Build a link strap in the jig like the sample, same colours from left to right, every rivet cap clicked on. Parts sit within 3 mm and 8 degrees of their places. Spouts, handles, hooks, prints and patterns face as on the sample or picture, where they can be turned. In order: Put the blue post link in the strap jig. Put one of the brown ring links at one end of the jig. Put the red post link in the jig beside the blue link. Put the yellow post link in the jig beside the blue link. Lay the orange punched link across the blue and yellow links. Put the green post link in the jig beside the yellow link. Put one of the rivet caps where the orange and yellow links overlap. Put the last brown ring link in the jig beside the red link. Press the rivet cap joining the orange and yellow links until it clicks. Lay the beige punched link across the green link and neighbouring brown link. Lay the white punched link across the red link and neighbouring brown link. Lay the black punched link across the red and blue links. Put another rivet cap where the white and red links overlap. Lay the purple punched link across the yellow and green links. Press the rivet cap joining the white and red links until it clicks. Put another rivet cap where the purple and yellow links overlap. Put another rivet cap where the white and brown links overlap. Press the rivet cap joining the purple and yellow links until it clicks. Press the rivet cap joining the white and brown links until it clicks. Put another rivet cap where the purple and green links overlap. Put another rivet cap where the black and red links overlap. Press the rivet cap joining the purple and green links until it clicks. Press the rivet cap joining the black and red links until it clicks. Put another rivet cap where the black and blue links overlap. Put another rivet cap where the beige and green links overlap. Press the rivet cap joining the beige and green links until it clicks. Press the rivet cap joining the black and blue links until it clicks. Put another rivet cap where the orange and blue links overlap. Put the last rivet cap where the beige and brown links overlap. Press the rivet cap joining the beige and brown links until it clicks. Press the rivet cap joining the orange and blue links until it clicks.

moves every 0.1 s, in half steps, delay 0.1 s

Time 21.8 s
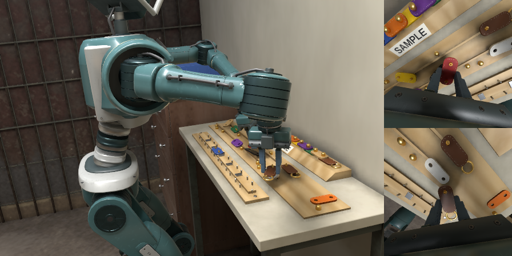C517 R548609483500600500594500466031e533536411 L547608540519598506446516418031e511530602

R454502510500458500500e503494504 L407502591505552516500e432476586
R454500510500458500500 L408500592503552515500
R456500511500460500500 L409502590501552514500
R456502511499462502500 L414504586501550514500
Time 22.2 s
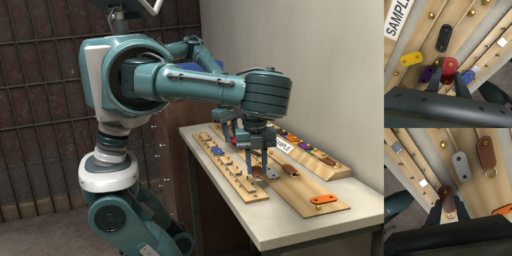C517 R539609485501600500600499496031e534536411 L527608558509600503418509444031e497525621

R460504508499464502500 L421506576501546512500
R472514506500474500500 L443516556500534509500
R485524503500486500500 L467526532499520506500
R495524502502494501500 L488526514e495506502
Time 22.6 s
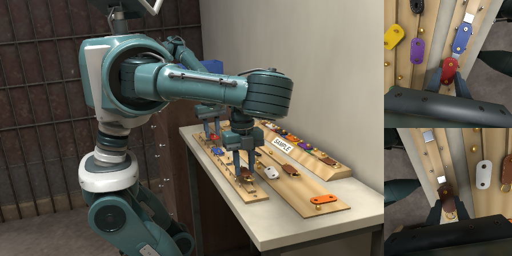C517 R531610487500600500598500519031e535537413 L512609572502600500404502471031e479525634

R498518499 L497518505
R500508500500500500500 L500508500
L500504500
hold
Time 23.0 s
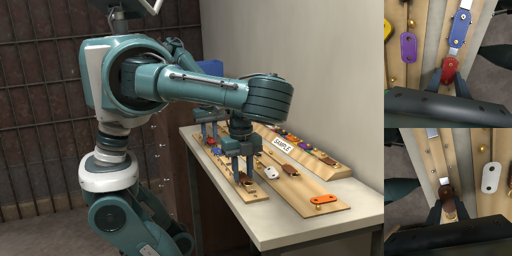C517 R530614487500600500597500524031e535539414 L509614575500600500403500476031e478526635

L500500500
hold
R500500500
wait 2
R504504497 L501504498500502500500
R506510494 L502510496
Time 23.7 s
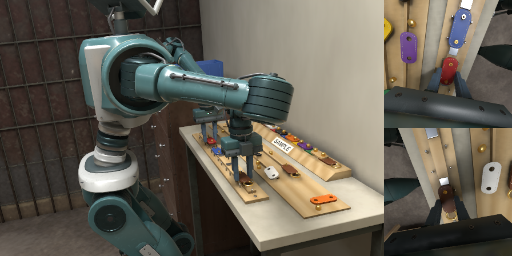C517 R530614487500600500597500524031e535539414 L509614575500600500403500476031e478526635

R505512496 L500514496500502500500
R503510499 L500512500
R500508500 L500510500
R500506500 L500506500
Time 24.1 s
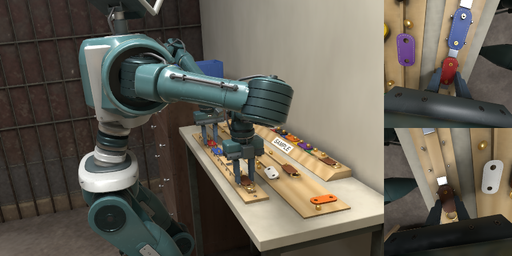C517 R531617486500600500597500523031e535540414 L509616575500600500403500477031e479528634

hold
hold
R500504500500500500510 L500502500500500500510
R500502500500500500508 L500500500500500500508
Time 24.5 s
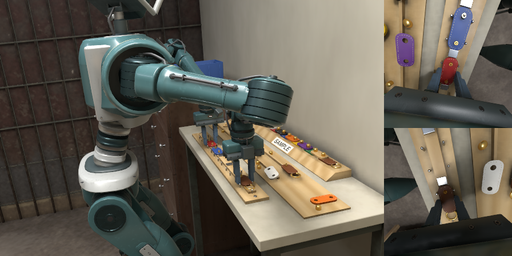C517 R531617486500600500597500524031e535540414 L509617575500600500403500477031e479528634

hold
hold
R500496500 L500496500
R500490500 L500490500
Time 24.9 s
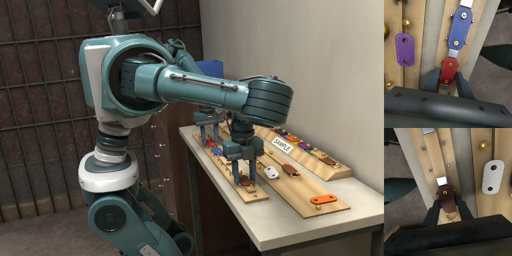C517 R531617486500600500597500523039e535540414 L509617575500600500403500477039e479528634

R504478497500496500500 L504478500500502500500
R508464493500490500500 L509464500500504500500
R530464482500472500503 L528462499500510500503
R561474462500442500500 L554472497500522500500
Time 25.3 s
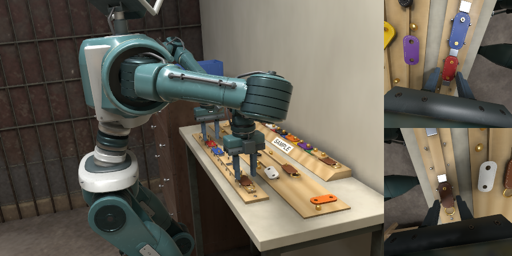C517 R532611485500600500596500529040e534538412 L510611575500600500402500479039e479526635

R586486448500420500500e476470465 L577484496500530500500
R594494441500412500500e477472467 L584494495501534498500
R595498440500408500500 L586498496501536498500
R595500440500406500500 L586500496500536500500
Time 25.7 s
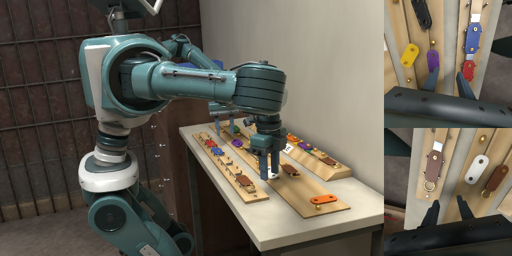C517 R547609476500600500571500570042e530532405 L524608574500600500400500498042e485523630

R597502441498406499500 L587500494500536500500e547502462
R598508439499408497500 L587504494501536498500e547500459
R592514442498412499500 L582504496501532498500
R566516456498434499500 L560504498501524498500
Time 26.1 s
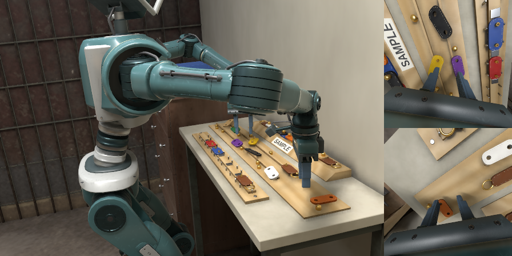C517 R570610462500600500505500600042e528531403 L545609574500600500404500527042e495524622

R540510476500460500500 L535502498498516499500
R516504491501480498500 L513502500
L504500500
hold
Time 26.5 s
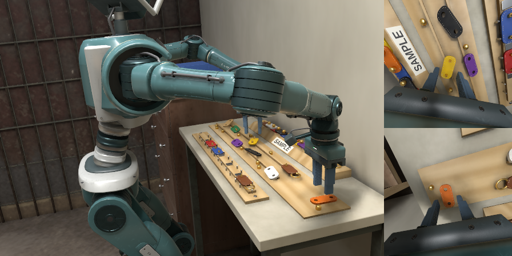C517 R578612457500600501479499598042e529532404 L551609573500600500407500536042e500525618

hold
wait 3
R503514499 L499514502
R504526497 L497528501
R504534497497500501500 L498536499
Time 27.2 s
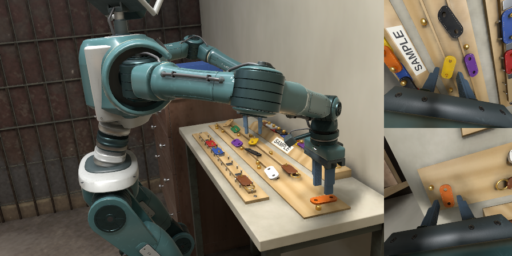C517 R578613457500600501479499598042e529532405 L551610573500600500407500536042e500526618

R504530497 L500534500501502498500
R500524500 L500526500
R498516499 L500516500500500500500
L500508500
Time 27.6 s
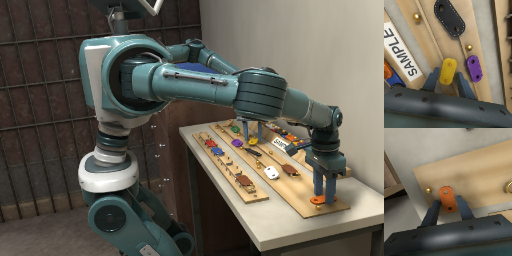C517 R579619457500600499479500598042e530535406 L551617574500600500407500537042e501529617

R500502500
hold
hold
R500500500500500500460 L500500500500500500460
R500500500500500500460 L500500500500500500460
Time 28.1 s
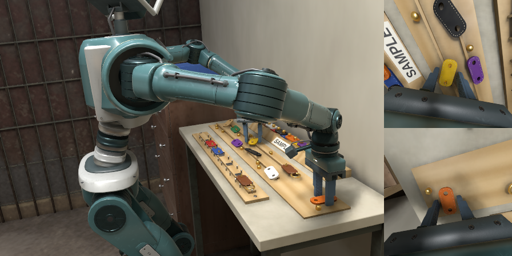C517 R578620457500600500479500598042e530535406 L551618574500600500407500536042e501530617

R500500500500500500460 L500500500500500500460
hold
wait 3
L500498500
R500490500 L500490500
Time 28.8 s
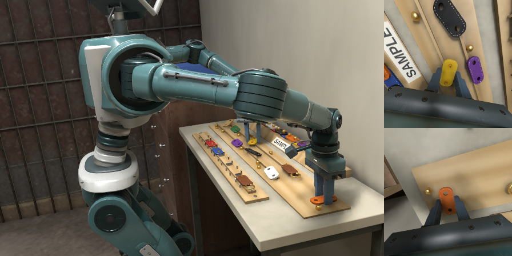C517 R578620457500600500479501598031e530535406 L551618574500600500407500536031e501530617

R500470500 L500474500
R500454500 L493462492500496500500
R499448502 L481458476500490500500
R497458501e495480493 L461466450500480500500
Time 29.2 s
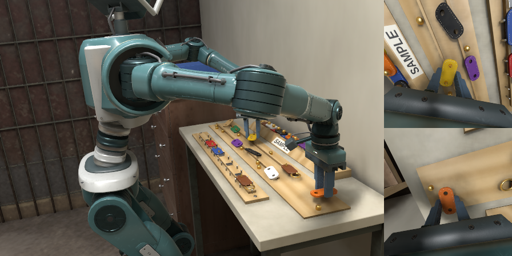C517 R579615457500600500479501598031e529533405 L551613573500600500406500535031e500528618

R500476500e497486496 L436480416499466502500
R500492500e502490501 L418492393501456503500
Re498498499 L411500385501452503500
L414502389499452502500
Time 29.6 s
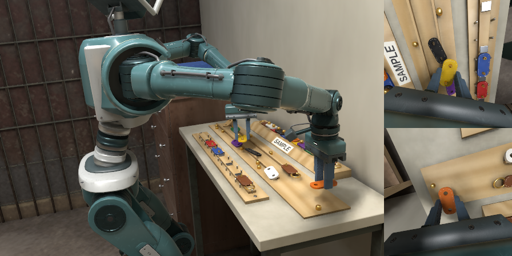C517 R578609457500600499479501598031e529530404 L537608554500600501400500510031e503524615

L417502393497452501500
L433510413499462502500e536508440
L457522444499476502500
L478528473499486502500
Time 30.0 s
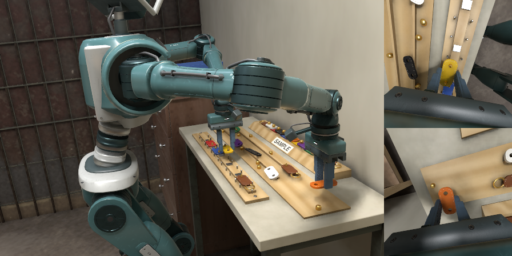C517 R578608457500600499479501598031e529530404 L522610534500600501402500480031e511525602

L491524491
L498514499
hold
hold
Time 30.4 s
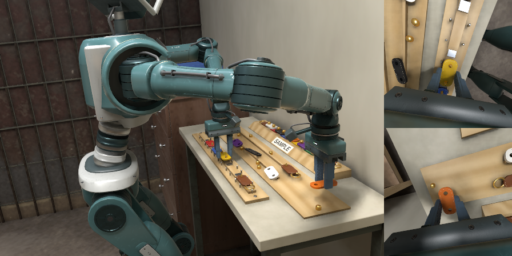C517 R578609457500600499479501598031e529530404 L520614532500600500403500476031e513528599

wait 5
L503506499
L503512499
L503514499498502499500
L503512499
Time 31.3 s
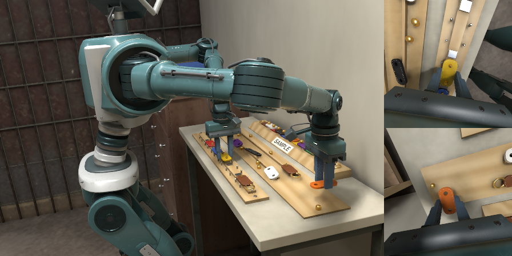C517 R578609457500600499479501598031e529530404 L520615532500600501403500476031e513529598

L502508501
L500506500
hold
hold
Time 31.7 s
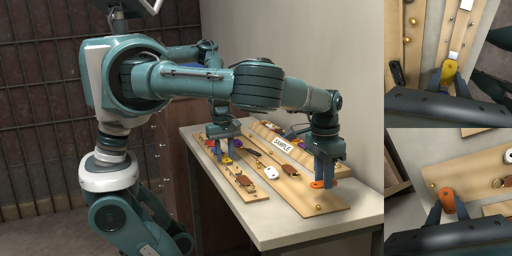C517 R578609457500600499479501598031e529530404 L521617532500600500403500477031e513530598

R493500510502506501500 L500502500500500500510
R482500525502514501500 L500500500500500500508
R463500553500528500500 L500494500
R445500577500540500500 L499484502
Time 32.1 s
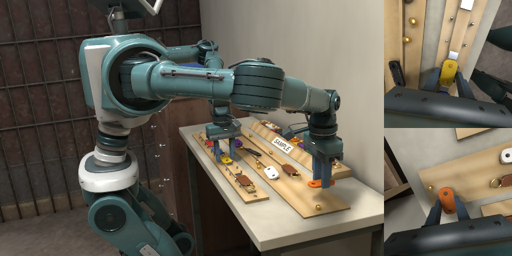C517 R577609459500600500483500599031e529530405 L521617532500600500403500477040e513530598

R433500592500546500500 L501470507500496500500
R432500595500550500500 L505458521501490498523
R432500598500552500500e535500553 L513464557502470492500
R432500598500552500500 L521478593501452485500
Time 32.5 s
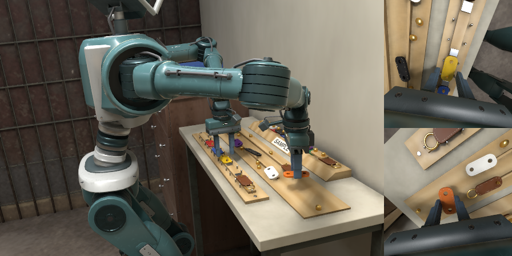C517 R564609477500600500515500599031e534531411 L521612533501600500403501474039e512526601

R433500596500552500500 L527492621499438481500e433482593
R432500595502552501500 L528498630497432480500e420490596
R432500595502552501500 L531500634496432478500e408498596
R431500597500552500500 L530500636494432477500e400508587
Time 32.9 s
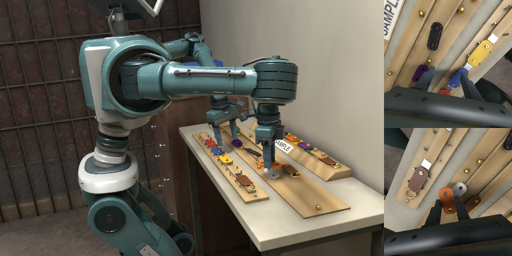C517 R551609495500600499546501589031e541533425 L525609553511599502419511442062e498523619

R433502596501552498500 L530502636490432477500e391514578
R433500596501552498500 L530500636487432477500e388514567
R433498596500552500500 L530496636486434475500e391518551
R433502596500550500500 L529498633484436475500e397516541
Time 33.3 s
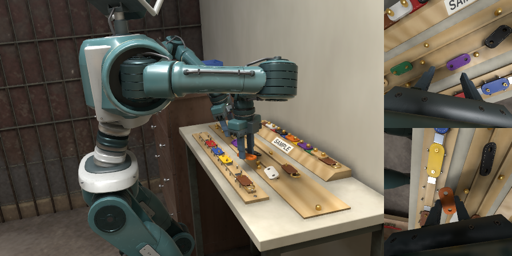C517 R534608518500600500578500563031e546535445 L531609585528596506465516408062e476525636

R436502591503548499500 L529500629481438476500e411518527
R444504581503544499500 L527498616481444476500e427514518
R458510557500532500500 L518500582487460482500
R477514535500520500500 L511500549492478489500
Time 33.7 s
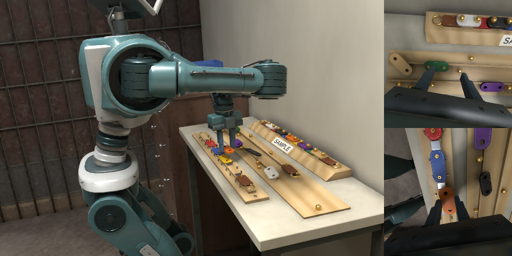C517 R520609536500600500595500532031e546540466 L537609611541591509511505401062e457528642

R491516513 L506500519
R498512504
hold
hold
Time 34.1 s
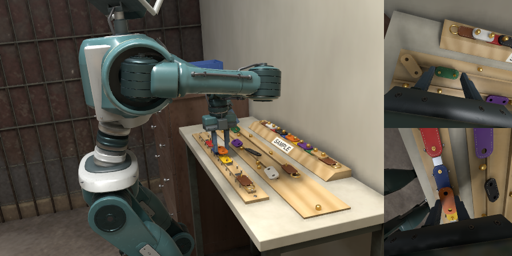C517 R517611541500600500597500524031e544542472 L538609618544589510521501402062e453529643

hold
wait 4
R497506501500496500500 L498514499501498503500
R495512502500494500500 L496530498500498504500
R496514503 L496538500500498504500
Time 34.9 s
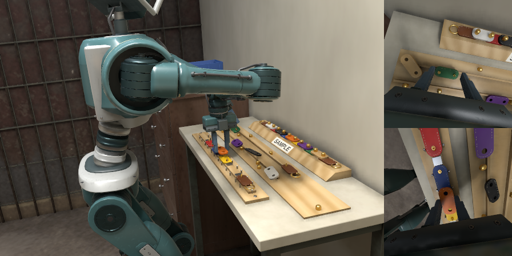C517 R517612541500600500597500525031e544542472 L538609617544589511521501402062e454529643

R499512502500498500500 L497534501
R500510500 L500526500499500502500
R500508500 L500518500
hold
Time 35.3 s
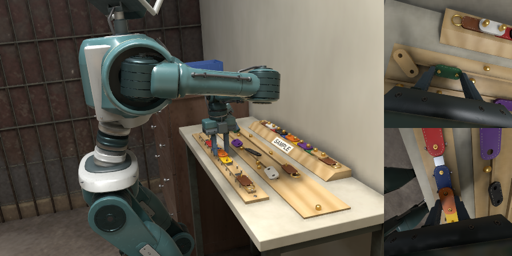C517 R516615541500600500596500527031e544544472 L537616617542590511522502403062e457531642

hold
hold
R500502500500500500510 L501500498500500500488
R500500500500500500508
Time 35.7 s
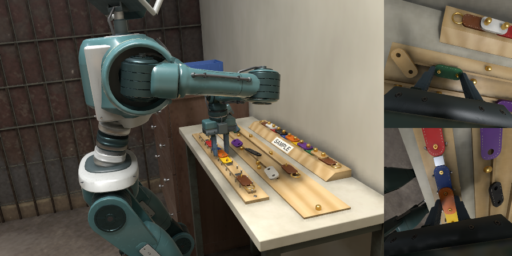C517 R516615541500600500596500527031e544544472 L537617617542590511522502402062e457532642

hold
L500500500
hold
hold
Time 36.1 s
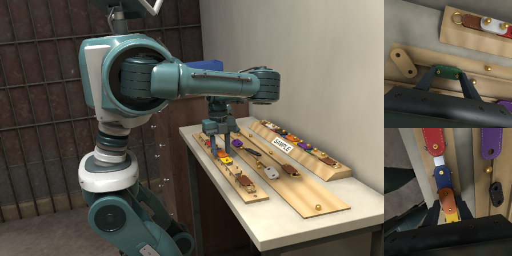C517 R516615541500600500596500527039e544544472 L537617617542590511522502402054e457532642

R500498500
R500492500
R503482495 L500492500
R508470484 L500474500
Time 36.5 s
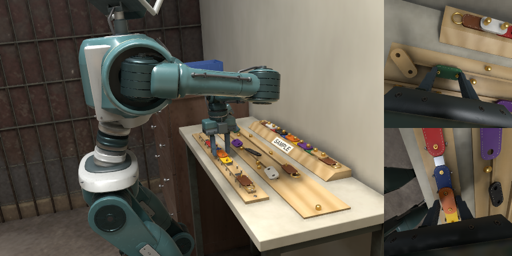C517 R516614541500600500596500527039e544543472 L537617617542590511522502402051e457532642

R522470459500500500483 L498460490
R540478428 L496456473501500503500
R553488404500502500500 L491466441498500508500
R559496393 L489480401496500512500
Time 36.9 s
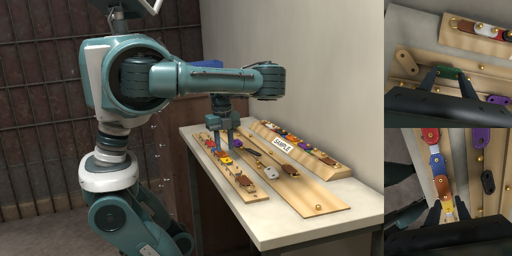C517 R521609533500600500596500527029e546539463 L537611615541591511522502403051e456530642

R560500391 L485492374496500516500
R562500391499502502500 L482500364496500516500
R561500390 L483502362496500516500
R560500391 L481502361495500518500
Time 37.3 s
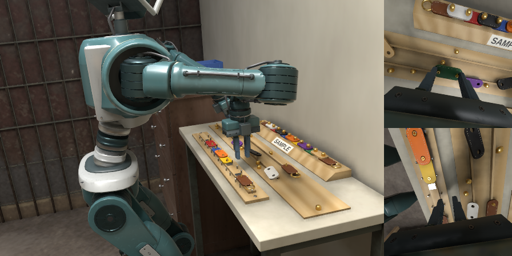C517 R535608511500600500597500526022e545537437 L534608591532594509522501403051e470530638

R560500391 L483500362493498517500
R562500392500502500500 L481500361493498517500e612482417
R562500392 L483500362496500516500e608482403
R562500392 L483498362496500516500e594496398
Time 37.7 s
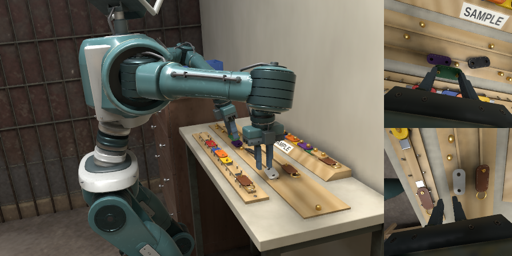C517 R548609488500600500597500525022e536534415 L531608562521598505523500403051e493531624

R562500392e451490438 L480500363493500517500
R562498392e454484446 L482498364493500517500
R561500394 L483500366496500516500
R556504398500502500500 L482504371496500516500
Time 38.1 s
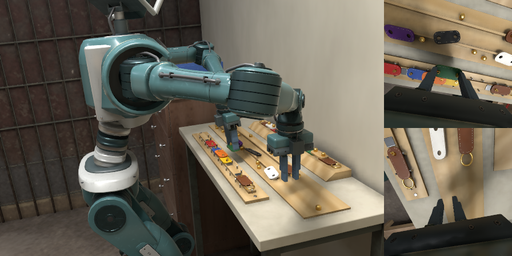C517 R561608465500600500597500525022e526532401 L528608533509600503523500403051e511531602

R545504420 L487506396496500512500
R530510448 L492518434496500507500
R516512474 L496522469
R506510492 L500520491
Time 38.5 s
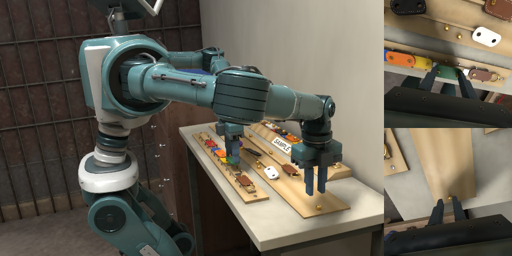C517 R571610448500600501597500524022e520532396 L526610512500600501524501403051e518537583

R500506500 L501512498
hold
hold
hold
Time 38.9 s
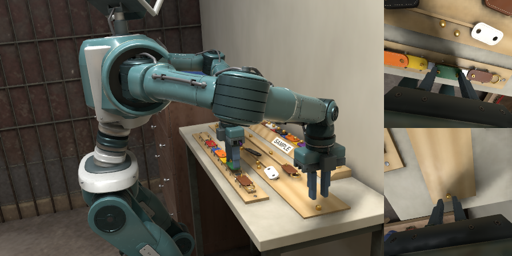C517 R572611447500600500597500524022e520533396 L526613510500600500524500403051e518539582

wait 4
R501514498 L500506500500502500500
R501528498 L502512501500504500500
R501534498 L503516499
R501532498 L501514498
